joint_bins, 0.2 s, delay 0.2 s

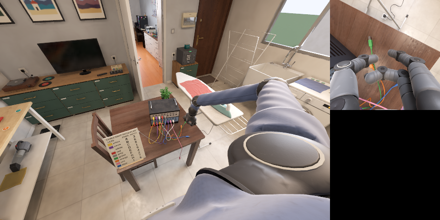R joints 60 72 -96 94 -48 -26 -88, 635 -673 822, 20 -20 -96, -96 -26 -14, 2, tips 0 -29 169, 15 16 178, -15 -25 119. Torso joints 917. Base. Camera 126 -56 1738, 61 -39 -69, -54 -84 0

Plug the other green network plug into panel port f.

128 128 128 127 128 128 128 4 128 128 128 128 128 128 128 128 128 128 128 128 128
